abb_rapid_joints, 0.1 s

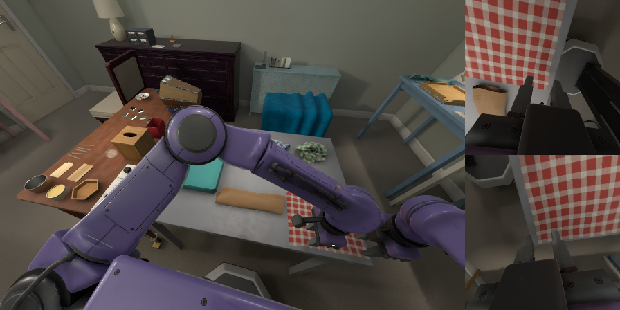R joints 141 106 41 141 -54 -124 -10, 319 -340 74, 0 0 -100, 100 6 0, 32. L joints 118 -20 70 87 -37 -77 30, 309 -189 74, 0 0 -100, -100 -6 0, 33. Torso joints 637. Base. Camera 126 18 590, 64 15 -75, 23 -97 0
T_ROB_R: MoveAbsJ [140.5,106.3,40.8,141.4,-54.4,-124.3,-10.1], vmax, fine, tool0;
T_ROB_R: g_MoveTo 32.2;
T_ROB_L: MoveAbsJ [118.3,-19.6,70.5,86.5,-37.1,-77.1,29.6], vmax, fine, tool0;
T_ROB_L: g_MoveTo 32.6;
Set_torso [636.5];
Set_base [0.0,0.0,0.0];

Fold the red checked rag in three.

T_ROB_R: MoveAbsJ [140.2,106.8,36.8,141.0,-60.3,-120.4,-12.3], vmax, fine, tool0;
T_ROB_L: MoveAbsJ [116.6,-20.6,68.3,86.1,-39.1,-74.7,28.9], vmax, fine, tool0;
T_ROB_L: g_MoveTo 29.6;
